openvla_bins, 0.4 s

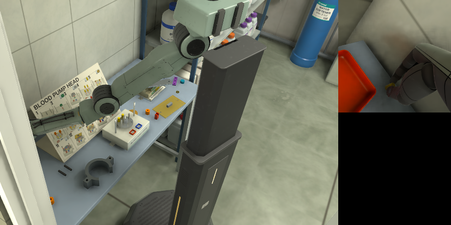R -719 191 1491, -12 59 79, -96 -28 6, 0, tips 19 43 148, 22 68 150, 8 52 83, -14 49 74. Base. Camera 1257, 10 -73 -68

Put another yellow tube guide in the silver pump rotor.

149 116 103 128 137 135 1 128 128 128 128 128 128 128 128 124 128 129 125 128 128 128
